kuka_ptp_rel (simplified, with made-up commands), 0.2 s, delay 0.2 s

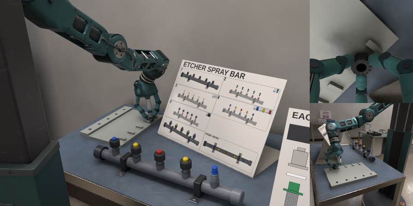R joints 29 46 30 35 -86 69, 551 -200 36, 1 -7 -100, -25 -97 6, 26, tips 0 -21 152, 18 10 152, -19 11 151. Torso joints 743. Base. Camera -610 -416 556, 92 15 -37, 14 -99 -6

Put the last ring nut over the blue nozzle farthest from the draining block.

PTP_REL {A1 1.50, A2 -6.48, A3 16.20, A4 0.85, A5 -6.40, A6 7.66}
GRIP(11.1)
